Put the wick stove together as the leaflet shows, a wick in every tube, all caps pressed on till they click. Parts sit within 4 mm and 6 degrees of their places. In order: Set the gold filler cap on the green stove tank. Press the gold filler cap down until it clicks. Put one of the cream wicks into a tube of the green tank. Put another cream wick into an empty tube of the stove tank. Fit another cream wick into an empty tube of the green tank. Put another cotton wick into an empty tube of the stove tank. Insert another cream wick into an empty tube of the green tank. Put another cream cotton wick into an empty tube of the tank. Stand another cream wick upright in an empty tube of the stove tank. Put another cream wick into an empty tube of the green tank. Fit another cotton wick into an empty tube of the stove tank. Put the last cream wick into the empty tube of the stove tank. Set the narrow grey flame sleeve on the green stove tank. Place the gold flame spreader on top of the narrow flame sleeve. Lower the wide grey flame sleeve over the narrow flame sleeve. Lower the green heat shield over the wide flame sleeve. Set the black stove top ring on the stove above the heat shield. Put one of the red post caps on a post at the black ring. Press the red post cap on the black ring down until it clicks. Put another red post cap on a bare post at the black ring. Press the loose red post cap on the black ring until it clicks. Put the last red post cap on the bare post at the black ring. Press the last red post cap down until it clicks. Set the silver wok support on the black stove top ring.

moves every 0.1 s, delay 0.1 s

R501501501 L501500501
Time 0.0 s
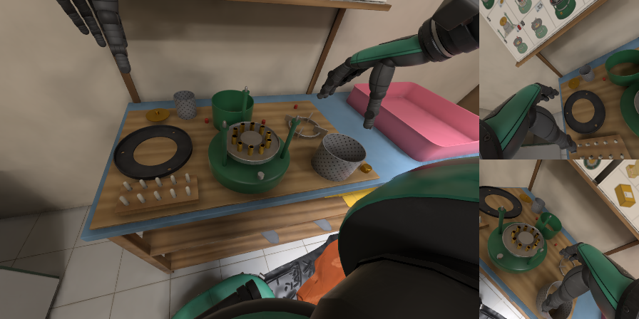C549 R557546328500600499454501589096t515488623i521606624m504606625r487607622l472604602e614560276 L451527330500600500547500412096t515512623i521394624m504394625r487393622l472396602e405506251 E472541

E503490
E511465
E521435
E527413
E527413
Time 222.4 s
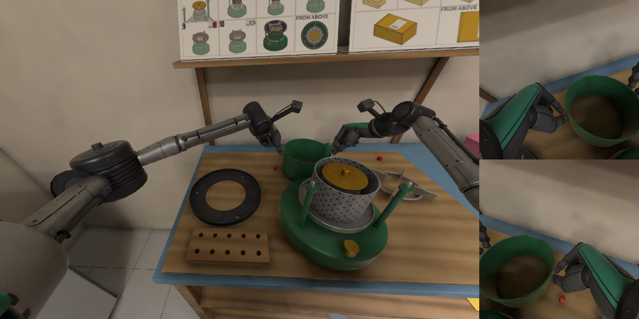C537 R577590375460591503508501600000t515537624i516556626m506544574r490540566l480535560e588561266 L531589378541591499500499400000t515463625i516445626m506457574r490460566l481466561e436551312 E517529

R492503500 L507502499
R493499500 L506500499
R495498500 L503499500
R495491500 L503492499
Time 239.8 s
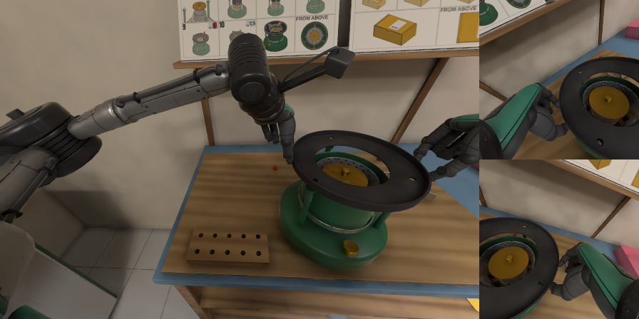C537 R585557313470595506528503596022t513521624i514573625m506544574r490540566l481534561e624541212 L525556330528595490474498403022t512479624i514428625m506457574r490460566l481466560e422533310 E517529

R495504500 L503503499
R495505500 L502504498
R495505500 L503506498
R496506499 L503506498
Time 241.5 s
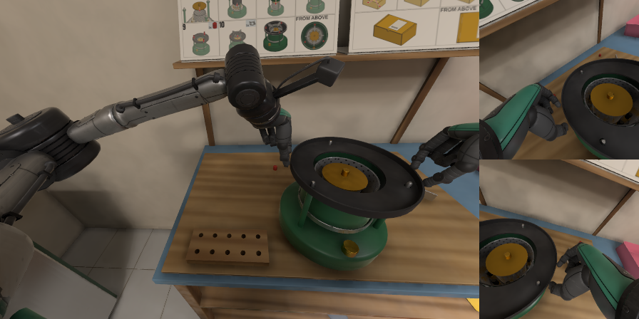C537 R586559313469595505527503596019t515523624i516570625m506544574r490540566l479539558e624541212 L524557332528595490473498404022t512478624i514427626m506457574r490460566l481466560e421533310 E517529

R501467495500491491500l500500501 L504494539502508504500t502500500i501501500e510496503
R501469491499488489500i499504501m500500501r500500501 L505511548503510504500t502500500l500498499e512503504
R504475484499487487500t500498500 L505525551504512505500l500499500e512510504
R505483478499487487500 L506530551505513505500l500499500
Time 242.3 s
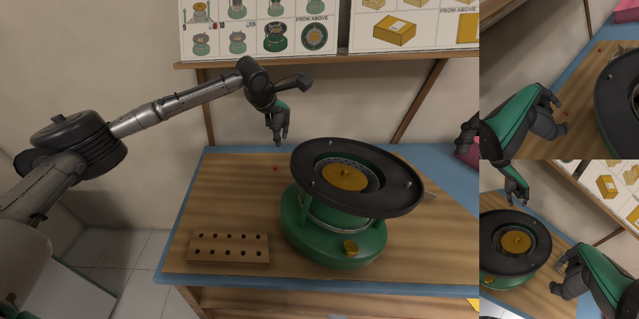C537 R590545300497600499499501600021t515522624i515572626m506543574r490540566l479539559e624537208 L528569367512599492445500417021t515478624i515428626m506457574r490460566l479462559e434539313 E517529

R500509497500497498500 L504549534505513505500
R500505499500499499500 L503552528504512505500e521517501
L502554519504511505500e517518499
L502551512504509504500e514519498
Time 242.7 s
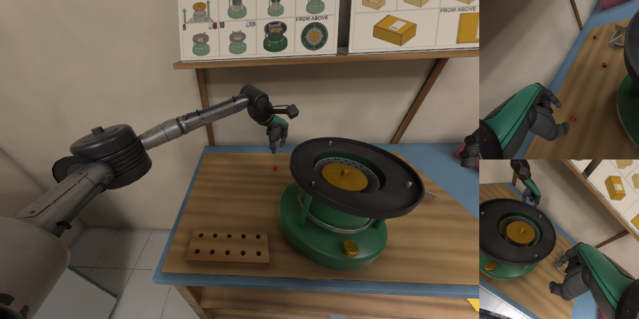C537 R591548299501600499495501600021t515522624i515572626m506543574r490540566l479539559e624537206 L529588379503600496431500427021t515478624i515428626m506457574r490460566l479461560e443545313 E517529

L501541505503505502500
L500528502502502501500
L499515500
hold
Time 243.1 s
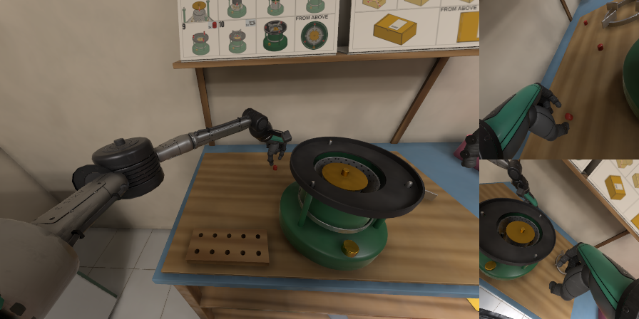C537 R591548299501600499495501600021t515522624i515572626m506543574r490540566l479539559e624537206 L529603382500600499427500432021t515478624i515428626m506457574r490460566l479461560e445551312 E517529

L501501499
hold
hold
hold
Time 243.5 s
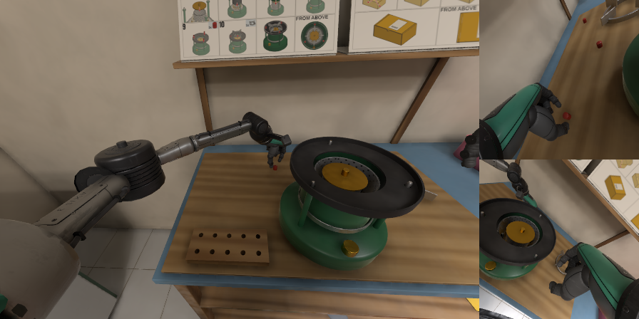C537 R591548299501600499495501600021t515522624i515572626m506543574r490540566l479539559e624537206 L529604382500600500427500432021t515478624i515428626m506457574r490460566l479461560e445551312 E517529

L500506499t500495500i500506500
L501512499
L501514499t500495500i500506500
L500508500t500496500i500506500
L499504500t500496500i500506500
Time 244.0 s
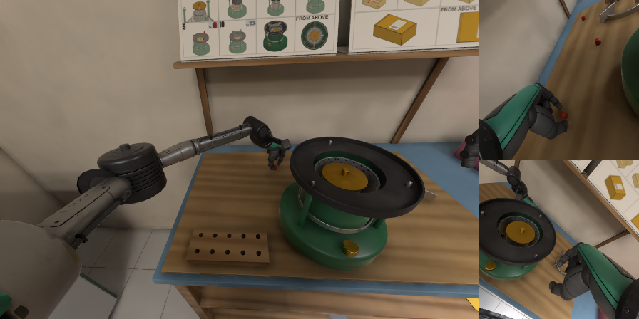C537 R591548299501600499495501600021t515522624i515572626m506543574r490540566l479539559e624537206 L529608381500600500427500432013t515473624i515434626m506457574r490460566l479461560e446553312 E517529

Lt500496500i500506500
L500500500t500496500i501506500
Lt500496500i501506500
Lt500499500
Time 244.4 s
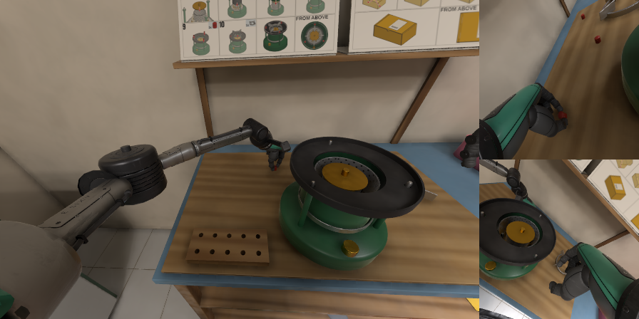C537 R591548299501600499495501600021t515522624i515572626m506543574r490540566l479539559e624537206 L529609381500600500427500432006t515469625i516441626m506457574r490460566l479461560e446553312 E517529

Lt500495499i500506498m500500499r500500499l500500499
Lt501491497i501509496m500500497r500500497l501500497
Lt501490497
Lt501488497i502509497m500500497r500500497l501499497
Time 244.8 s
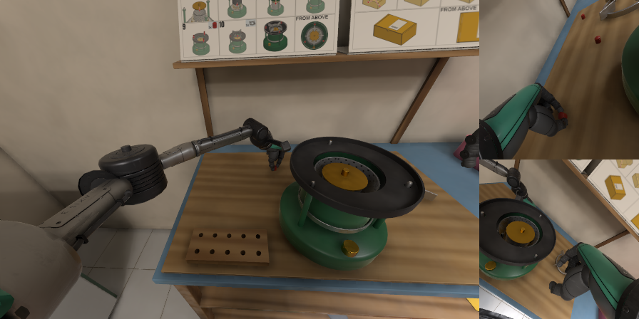C537 R591548299501600499495501600021t515522624i515572626m506543574r490540566l479539559e624537206 L529609381500600500427500432004t515469625i516443625m506456572r490460564l479461558e446553312 E517529

Lt501489497m500500497r500500497l501500497
Lm500500497
Li501511497m500500497r500500497l500500498
hold
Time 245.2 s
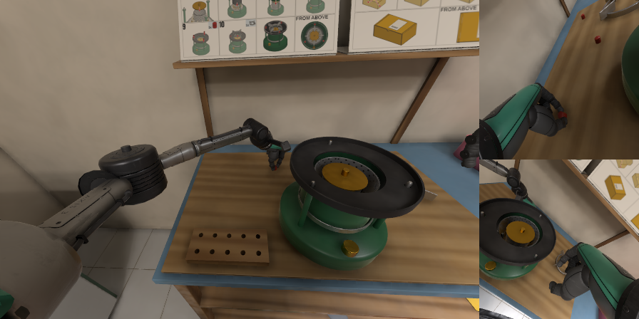C537 R591548299501600499495501600021t515522624i515572626m506543574r490540566l479539559e624537206 L529609381500600500427500432004t515467624i517442626m506456569r490460561l479461555e446553312 E517529

L499498499t501491498m500500497r500499497l500500498
L495492498499499500500
L488485495499497500500m500500497r500499498l500499498
L475478490500493500500
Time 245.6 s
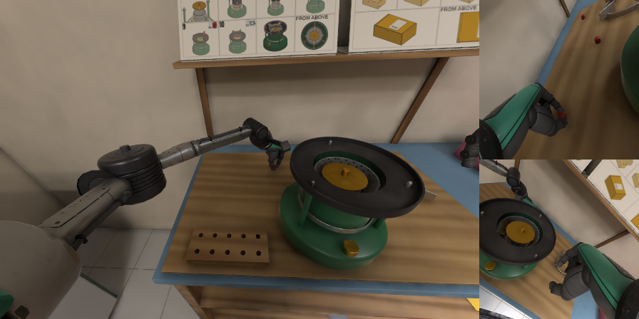C537 R591548299501600499495501600021t515522624i515572626m506543574r490540566l479539559e624537206 L528607381500600499427499431004t515468625i516443626m506456566r490459558l479461553e443552312 E517529

L462475485500489500500i502509497m500499498r499499498
L455473481500485500500e447484493
L454472478500483500500m500499499r500499499l500499499
L461469472500482500500
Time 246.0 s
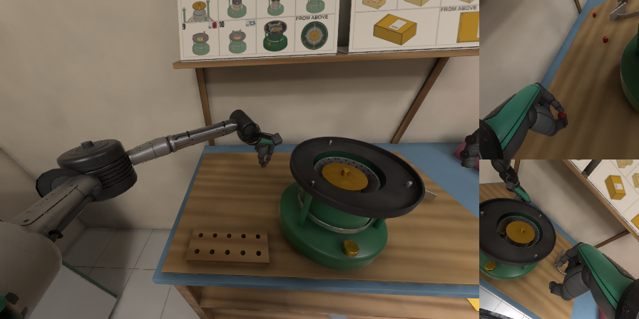C537 R591548299500600499495501600021t515522624i515572626m506543574r490540566l479539559e624537206 L514598375500600500439500420005t515468625i517443626m506455564r490458556l478459552e424547310 E517529

L469467466499481500500
L481464462499480501500
L489464461499480501500
L497464460499480501500e500483501
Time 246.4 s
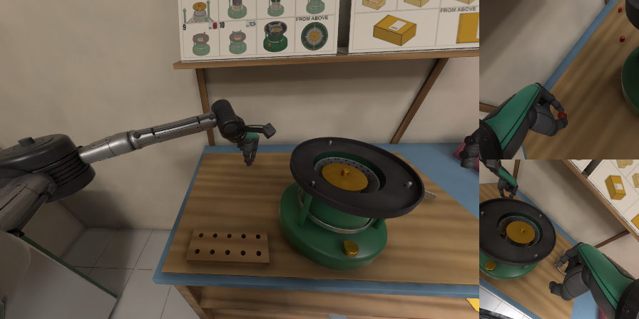C537 R591548299500600499495501600021t515522624i515572626m506543574r490540566l479539559e624537206 L503584362501600500462501407005t515468625i517443626m506455563r490458556l478459551e413542306 E517529

L501465460499480501500t502490497r499499500e507482504
L506466459499480501500e515482507
L509467459499480501500
L513467458499480501500
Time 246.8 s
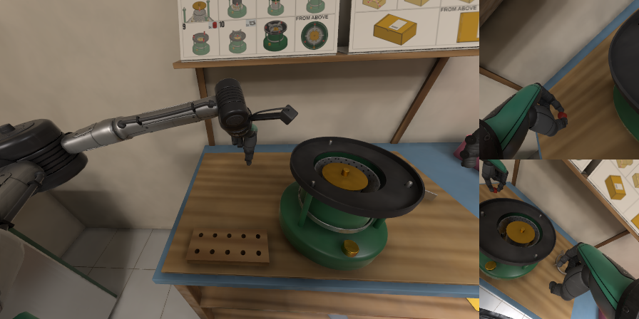C537 R591548299501600499495501600021t515522624i515572626m506543574r490540566l479539559e624537206 L503571346501600500489500401005t515468624i517443626m506455563r490457556l478459551e417535308 E517529

L516468458499480501500e535475510
L520469457499480500500e540461506
L525471457499480501500e544452502
L532475458499480501500e552448495
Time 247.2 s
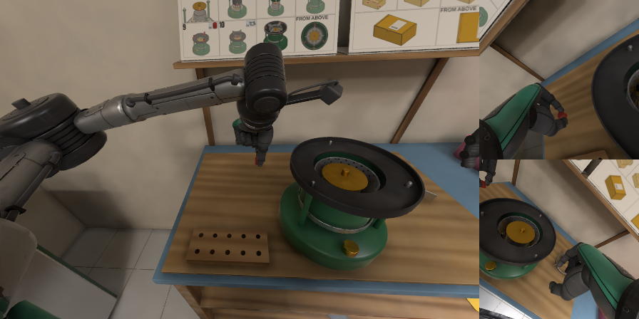C537 R591548299501600499495501600021t515522624i515572626m506543574r490540566l479539559e624537206 L510559329501600500516500401005t515468624i517443626m506455563r490457556l478459551e431522311 E517529

L538481460499481501500e557449489
L543487465500483501500e558452482
L542497470500486501500e555461478
L531504480500491500500e539474481
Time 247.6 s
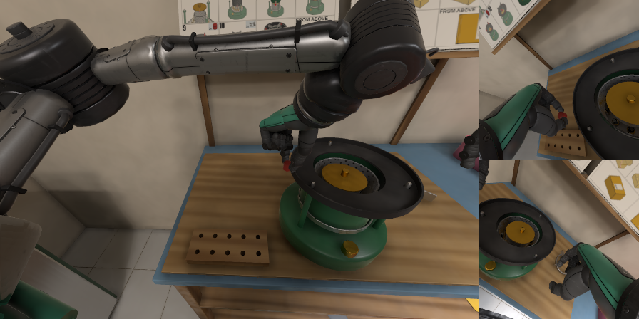C537 R591548299501600499495501600021t515522624i515572626m506543574r490540566l479539559e624537206 L525552314500600500540500409005t516468624i517443626m506455563r490457556l478459551e454504305 E517529

L518508490500495499500t503490498e521481485
L506509496e508489491
Le503492494
hold
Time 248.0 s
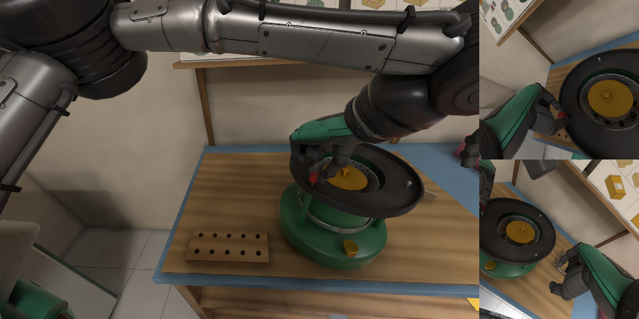C537 R591548299501600499495501600021t515522624i515572626m506543574r490540566l479539559e624537206 L532555310500600500547500411005t517468625i517443626m506455563r490457556l478459551e460498300 E517529

hold
hold
L501501502t500490497e501497498
L502503503e502495496
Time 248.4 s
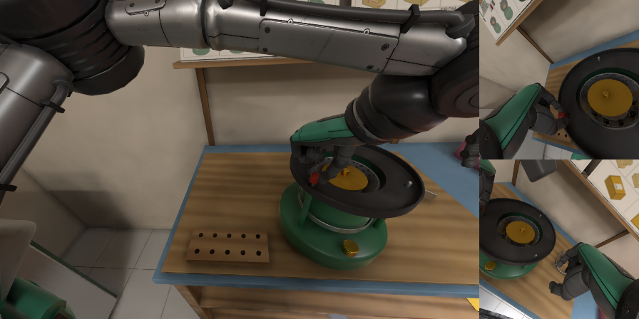C537 R591548299501600499495501600021t515522624i515572626m506543574r490540566l479539559e624537206 L532555310500600500546500411005t517468625i517443626m506455563r490457556l478459551e460497300 E517529

L501505502e503494495
L501506500e502495496
L500506500
L500505500
